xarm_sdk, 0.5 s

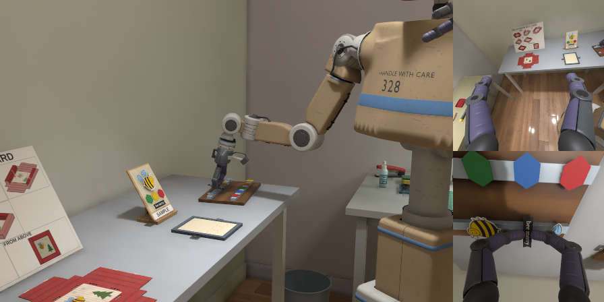R 279 -647 33, 16 -17 -97, 73 68 0, 8, tips 0 -14 131, 0 11 131. L 347 236 537, 67 -58 -46, -71 -67 -21, 126, tips 0 75 146, 0 -74 147. Base. Camera 1108 801 484, -51 -84 -19, -86 52 0
right.set_servo_cartesian([278.7, -647.4, 33.0, -179.9, 13.6, 133.2])
right.set_gripper_position(56)
right.move_thumb(0.0, -14.1, 130.6)
right.move_index(0.0, 10.8, 131.1)
left.set_servo_cartesian([346.8, 236.2, 537.2, -155.3, -59.4, -68.6])
left.set_gripper_position(850)
left.move_thumb(0.0, 74.6, 146.0)
left.move_index(0.0, -74.1, 146.5)
base.move(0.0, 0.0, 0.0)

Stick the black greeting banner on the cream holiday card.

right.set_servo_cartesian([279.1, -648.2, 35.4, -179.9, 15.2, 133.2])
right.set_gripper_position(0)
right.move_thumb(0.0, -12.1, 129.4)
right.move_index(0.0, 6.6, 129.0)
left.set_servo_cartesian([347.1, 236.1, 537.1, -155.2, -59.4, -68.7])
base.move(-0.1, 0.1, 0.0)
